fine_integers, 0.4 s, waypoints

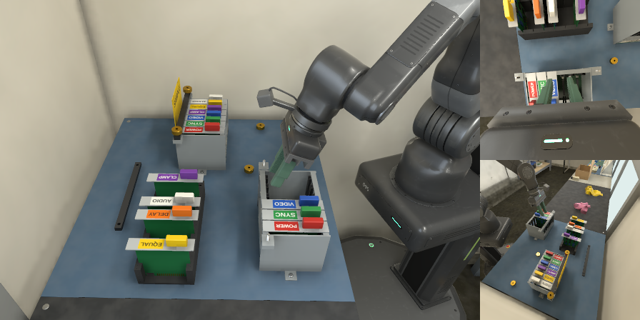R 477 5 180, 33 -11 -94, -33 -94 0, 28. Camera 713 471 650, -25 -72 -64, -95 32 1
47736,539,18043,29966,-5062,5324,2798

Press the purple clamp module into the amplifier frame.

59317,-8601,17871,29975,-5121,5177,2798
